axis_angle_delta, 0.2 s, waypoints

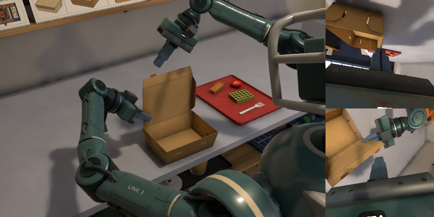R 613 -20 264, 15 60 -79, 22 76 61, 0. L 598 37 99, -8 -76 -64, 100 -9 -2, 3. Base. Camera -258 570 789, 69 -48 -55, -57 -82 0

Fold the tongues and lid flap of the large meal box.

right position: 0.7 2.1 -0.3; rotation: 0.13 0.99 -0.11 2.6
left rotation: 0.64 -0.71 -0.29 0.1; gripper: 0.0
base: 0.0 0.0 0.0
